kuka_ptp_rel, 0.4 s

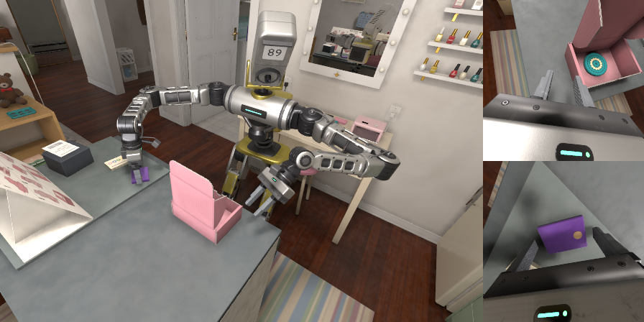R joints 83 54 -80 91 -94 94 -102, 483 -294 37, 0 0 -100, 65 76 0, 107. L joints 74 73 -69 129 -111 56 30, 463 202 116, 62 -36 -69, -50 -86 0, 40. Torso joints 372. Base. Camera 941 389 670, -71 -37 -60, -50 86 7

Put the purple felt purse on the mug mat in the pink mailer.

R: PTP_REL {A1 -1.00, A2 0.03, A3 -0.37, A4 0.04, A5 -0.58, A6 -1.17, A7 0.00}
R: GRIP(81.9)
L: PTP_REL {A1 0.02, A2 -0.08, A3 0.00, A4 -0.02, A5 -0.03, A6 0.07, A7 0.04}
